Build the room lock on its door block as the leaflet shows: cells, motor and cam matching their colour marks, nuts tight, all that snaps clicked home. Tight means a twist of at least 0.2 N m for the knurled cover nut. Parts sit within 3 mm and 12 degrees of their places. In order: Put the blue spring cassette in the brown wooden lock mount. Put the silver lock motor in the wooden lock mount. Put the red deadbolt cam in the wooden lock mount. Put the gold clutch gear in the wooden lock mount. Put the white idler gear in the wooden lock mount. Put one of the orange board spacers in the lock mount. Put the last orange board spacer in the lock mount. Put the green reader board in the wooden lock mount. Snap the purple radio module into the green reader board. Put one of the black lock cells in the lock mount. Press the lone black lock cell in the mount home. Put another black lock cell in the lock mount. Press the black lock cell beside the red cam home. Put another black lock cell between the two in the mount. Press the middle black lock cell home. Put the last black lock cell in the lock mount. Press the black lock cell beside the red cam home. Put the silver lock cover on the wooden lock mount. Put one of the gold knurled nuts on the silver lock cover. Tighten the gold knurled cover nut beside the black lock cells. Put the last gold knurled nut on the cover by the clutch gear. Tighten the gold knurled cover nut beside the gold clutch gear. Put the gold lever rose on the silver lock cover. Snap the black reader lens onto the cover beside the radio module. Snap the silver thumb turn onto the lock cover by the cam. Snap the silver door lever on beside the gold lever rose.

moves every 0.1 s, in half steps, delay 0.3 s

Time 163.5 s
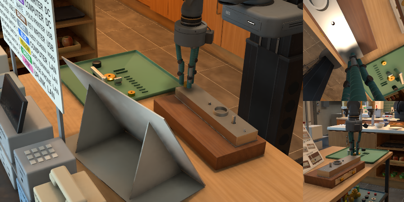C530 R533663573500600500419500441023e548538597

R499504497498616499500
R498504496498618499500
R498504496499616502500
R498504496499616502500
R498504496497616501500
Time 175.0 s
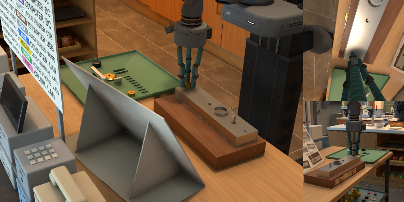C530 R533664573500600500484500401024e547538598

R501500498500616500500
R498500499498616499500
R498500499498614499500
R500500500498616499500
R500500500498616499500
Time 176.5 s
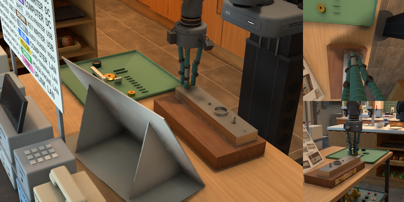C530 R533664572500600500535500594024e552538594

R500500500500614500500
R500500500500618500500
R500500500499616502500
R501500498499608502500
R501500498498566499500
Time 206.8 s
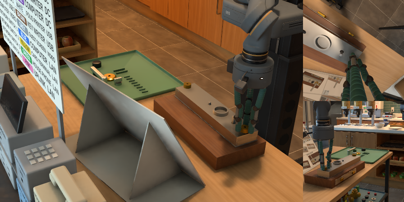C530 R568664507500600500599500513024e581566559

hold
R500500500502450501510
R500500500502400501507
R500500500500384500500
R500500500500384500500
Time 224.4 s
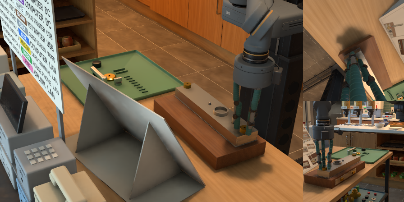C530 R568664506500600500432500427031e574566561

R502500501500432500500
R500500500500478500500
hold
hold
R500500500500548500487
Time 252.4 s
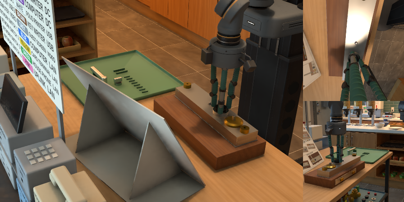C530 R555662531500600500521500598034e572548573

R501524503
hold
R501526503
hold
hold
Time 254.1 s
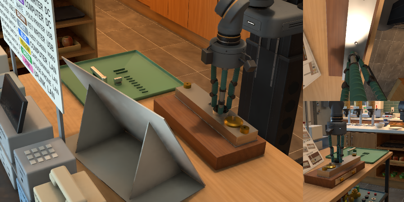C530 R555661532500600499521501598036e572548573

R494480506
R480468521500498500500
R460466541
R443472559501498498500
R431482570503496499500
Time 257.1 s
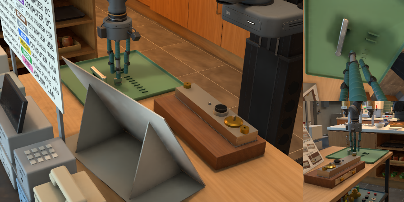C530 R474675613500600500501500600041e510555623

hold
hold
hold
R501514503500496500500
R504526505500494500500
R502530504
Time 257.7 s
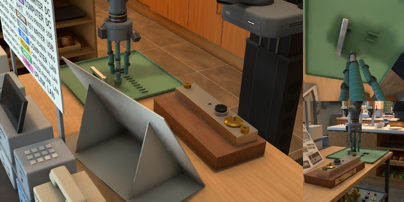C530 R474675613500600500501500600041e510555623

R502526501
R500514500
hold
R498500499
hold
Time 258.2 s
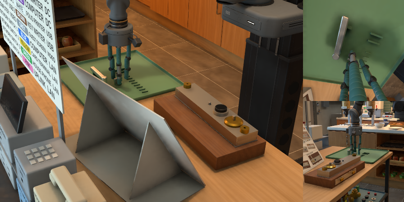C530 R474681614500600500498500600041e508559622

hold
hold
R500500500500500500460
hold
hold
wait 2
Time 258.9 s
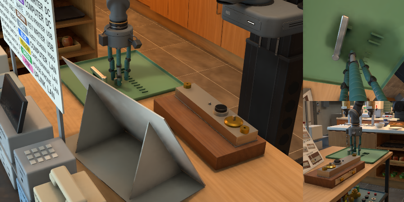C530 R474681614500600500498500600040e508559622

hold
hold
hold
hold
hold
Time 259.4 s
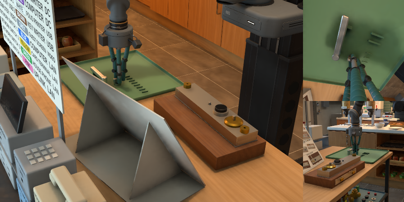C530 R474681614500600500498500600013e508559622

R502492501
R502476501
R501454498
R504434498
R511420493
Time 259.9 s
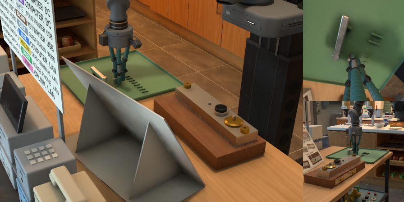C530 R474681614500600500498500600012e508559622

R523414481501502498500
R538418465
R555434449501502498500
R565456439
R573474435501502498500
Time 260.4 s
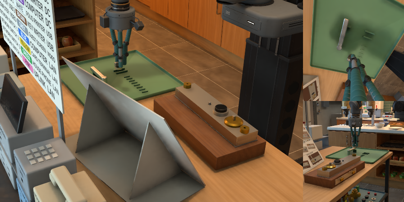C530 R477662612499600500499500600012e518546623

R575488431
R576496429498502499500
R576500429498502499500
R578500430
R577500432501502498500
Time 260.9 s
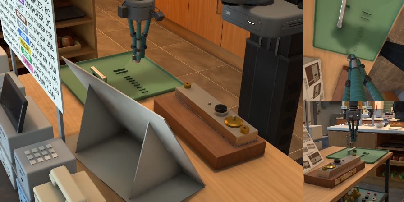C530 R495651596499600500500500600012e534537614

R575500431500504500500
R575500431
R576500429498502499500
R575500431
R576500429
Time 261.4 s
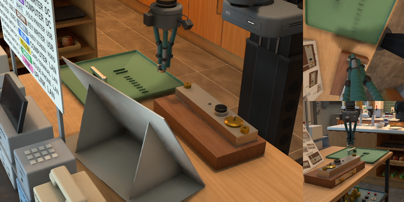C530 R516651577499600500503500600012e549535602

R576504429498502499500
R574510433
R568516439
R557522448
R538526465
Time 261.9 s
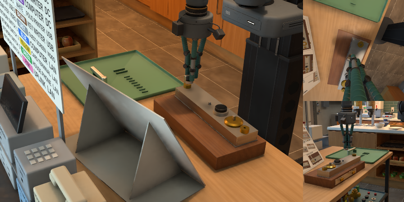C530 R537651558500600500505500600012e562536591

R519528481
R507520493
R502508497
hold
hold
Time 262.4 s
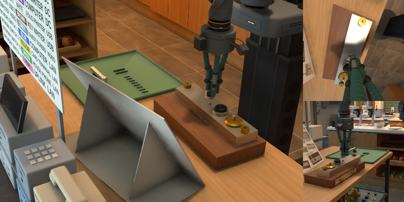C530 R550658546500600500505500600012e569541582

hold
hold
R500508500
R498514499500502500500
R498516499
R500514500
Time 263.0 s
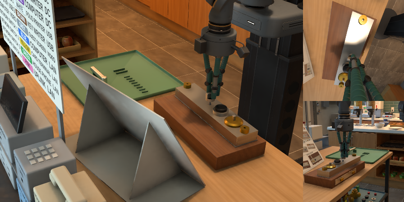C530 R551659545500600500505500600012e569541581

R502510501
R500508500
hold
hold
R500512500
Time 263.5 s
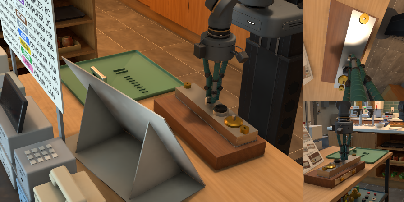C530 R551662545500600500506500600012e568543579

R500516500
R500522500
R500524500
R500526500
hold
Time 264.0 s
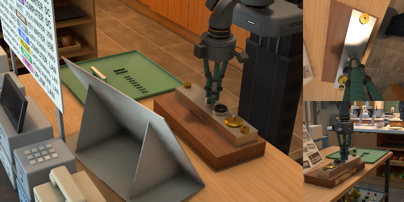C530 R550663545499600499506501600012e568543579

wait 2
R500516500
R500508500
R499502502
R499496502
R499494502
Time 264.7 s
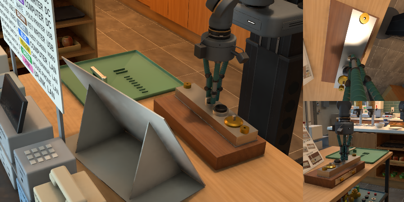C530 R551663545499600499506501600011e568544579

R500492500
hold
hold
R499492502500500500523
hold
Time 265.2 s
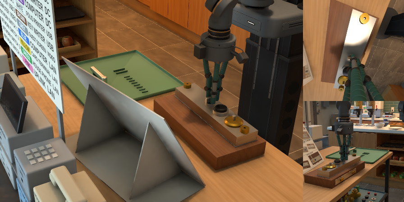C530 R551663545500600500506500600012e568543579

hold
hold
hold
hold
R502492501
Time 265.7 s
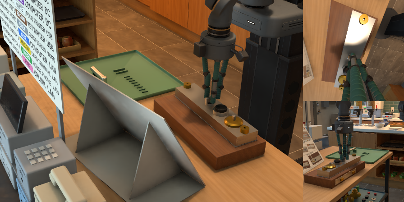C530 R550662545500600500506500600027e568543579

R499478502
R485468512500504500500
R463462526500512500500
R442466542501522498500
R425476553501530498500
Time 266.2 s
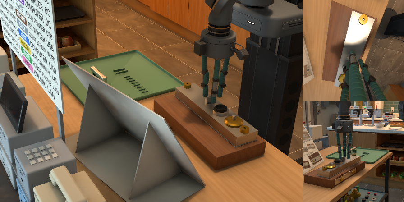C530 R550660545500600500506500600035e569542581

R418488557500534500500
R414496560500538500500
R415498558502542501500
R417500559502542501500
R417500559500544500500
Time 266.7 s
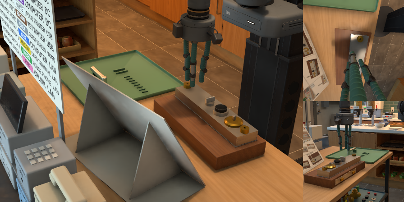C530 R534652557500600500528500596035e560537591

R417500559500546500500
R417500559502546501500
R416500561502548501500
R417500559499548502500
R417500559499546502500
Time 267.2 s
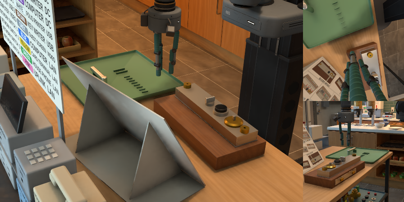C530 R511652573501600500564500576035e546539600

R417502559500544500500
R416502556502544501500
R418506557501542503500
R418512557499538502500
R422528555499534502500
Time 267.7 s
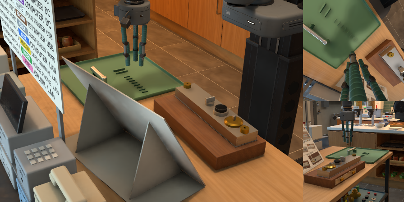C530 R487652589501600500591499540035e530543609

R430546549499532502500
R445558536501524503500
R465562523501512503500
R482556510499504502500
R493542503
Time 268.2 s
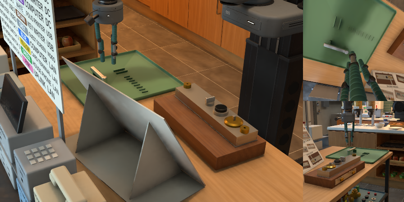C530 R465658604501600500600499505035e514554618

R498524499
R501510498
hold
hold
hold
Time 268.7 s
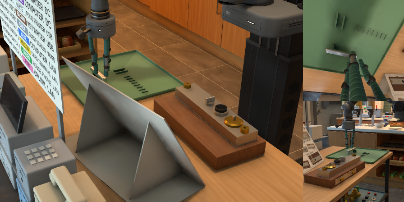C530 R460671608501600500600499499035e507564620

R500500500
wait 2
R500512500500498500500
R501526498500494500500
R499536497
R499538497
R500534500
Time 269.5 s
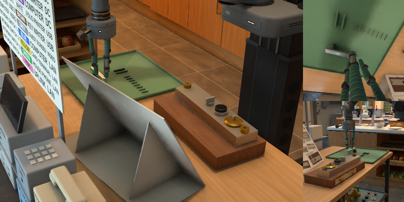C530 R460672608500600500600500500035e507564620

R500524500
R500512500
R500504500
hold
hold
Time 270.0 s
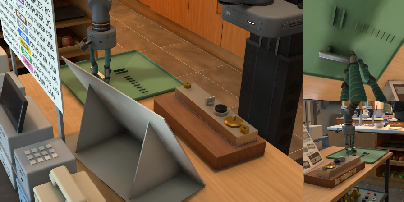C530 R460681607500600500600500502035e505570619

hold
R500500500500500500477
hold
hold
hold
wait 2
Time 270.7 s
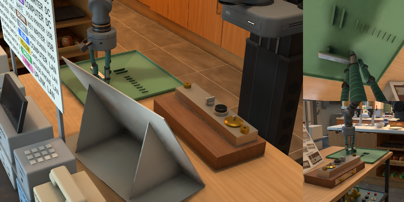C530 R460682607500600500600500502031e505571619

hold
hold
R500492500
R500476500
R500454500502498501500
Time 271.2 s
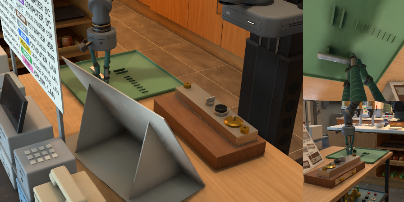C530 R461682607500600500600500502021e505571619

R502430501502496501500
R507414497501492498500
R513406490501484498500
R526408476501476498500
R545420457501474498500
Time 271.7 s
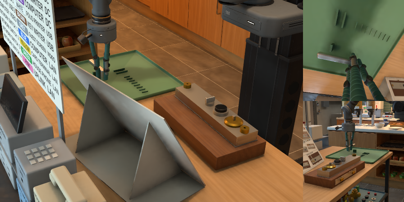C530 R460672607499600500600501503021e508564619

R562438444501472498500
R571460438501468498500
R575476431501466498500
R576490429501466498500e558480456
R579498429501466498500
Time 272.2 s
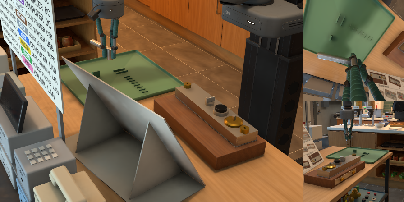C530 R470650599499600500597501524021e519548616

R581500430501466498500
R577498432500464500500
R578498430500462500500
R578498430500464500500
R579500429500464500500
